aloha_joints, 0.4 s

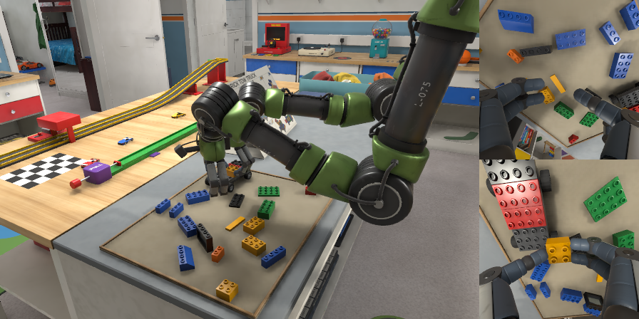R joints -38 30 67 -22 -64 -144, 596 138 73, 0 0 -100, -99 -11 0, 28, tips 0 -23 129, 12 22 131, -12 22 131. L joints 17 3 114 29 -89 137, 502 300 118, -1 1 -100, 85 -53 -2, 40, tips 0 29 129, 12 -28 131, -12 -28 131. Torso joints 616. Base. Camera -46 802 533, 62 -67 -41, -74 -67 -3
[0.302, 0.051, 1.983, 0.498, -1.547, 2.390, 0.31, 0.000, 0.029, 0.129, 0.012, -0.028, 0.131, -0.012, -0.028, 0.131, -0.667, 0.527, 1.169, -0.389, -1.110, -2.511, 0.22, 0.000, -0.023, 0.129, 0.012, 0.022, 0.131, -0.012, 0.022, 0.131, 0.616, 0.000, 0.000, 0.000]

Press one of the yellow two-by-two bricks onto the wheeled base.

[0.302, 0.049, 1.986, 0.498, -1.548, 2.390, 0.32, 0.000, 0.029, 0.130, 0.012, -0.028, 0.131, -0.012, -0.028, 0.131, -0.618, 0.668, 0.909, -0.381, -0.970, -2.534, 0.10, 0.000, -0.019, 0.127, 0.012, 0.019, 0.130, -0.012, 0.020, 0.129, 0.616, 0.000, 0.000, 0.000]
